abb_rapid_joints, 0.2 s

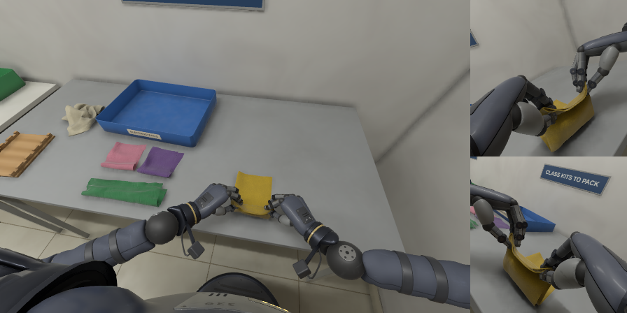R joints 42 58 -99 131 -46 -38 112, 365 -49 95, 29 54 -79, 75 38 54, 0, tips 14 38 126, 20 51 126, 4 51 126, -12 47 122, -28 49 109. L joints -9 46 -41 132 -4 -22 50, 361 50 97, 30 -54 -79, -75 38 -54, 0, tips 16 -42 123, 21 -55 125, 4 -54 125, -12 -50 122, -27 -52 109. Torso joints 788. Base. Head 10 52. Camera 124 13 642, 61 11 -79, 17 -98 0
T_ROB_R: MoveAbsJ [41.6,57.9,-98.6,131.1,-46.0,-38.2,112.1], vmax, fine, tool0;
T_ROB_R: g_MoveTo 0.0;
T_ROB_R: Set_thumb [14.1,38.1,125.6];
T_ROB_R: Set_index [19.7,51.3,125.7];
T_ROB_R: Set_middle [3.8,50.8,126.4];
T_ROB_R: Set_ring [-12.4,46.7,122.0];
T_ROB_R: Set_little [-27.6,48.8,109.2];
T_ROB_L: MoveAbsJ [-8.8,46.3,-40.8,131.7,-3.9,-21.8,49.7], vmax, fine, tool0;
T_ROB_L: g_MoveTo 0.0;
T_ROB_L: Set_thumb [16.0,-41.8,122.6];
T_ROB_L: Set_index [20.6,-55.0,125.2];
T_ROB_L: Set_middle [4.1,-54.4,124.7];
T_ROB_L: Set_ring [-12.0,-49.9,122.0];
T_ROB_L: Set_little [-27.5,-51.5,109.5];
Set_torso [788.1];
Set_base [0.0,0.0,0.0];
Set_head [10.0,52.1];

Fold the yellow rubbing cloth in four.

T_ROB_R: MoveAbsJ [48.5,57.2,-100.2,132.2,-30.8,-38.8,106.4], vmax, fine, tool0;
T_ROB_R: g_MoveTo 0.3;
T_ROB_R: Set_thumb [17.2,60.0,117.7];
T_ROB_R: Set_index [19.4,37.9,121.1];
T_ROB_R: Set_middle [4.1,45.2,123.4];
T_ROB_R: Set_ring [-12.4,46.5,121.9];
T_ROB_R: Set_little [-27.5,49.3,109.3];
T_ROB_L: MoveAbsJ [-0.1,48.2,-45.3,133.1,2.6,-30.5,52.4], vmax, fine, tool0;
T_ROB_L: g_MoveTo 0.5;
T_ROB_L: Set_thumb [16.7,-52.9,118.5];
T_ROB_L: Set_index [20.1,-46.3,121.9];
T_ROB_L: Set_middle [4.5,-50.9,123.1];
T_ROB_L: Set_ring [-12.0,-49.8,122.0];
T_ROB_L: Set_little [-27.4,-52.0,109.5];
Set_torso [787.0];
Set_head [10.1,52.1];
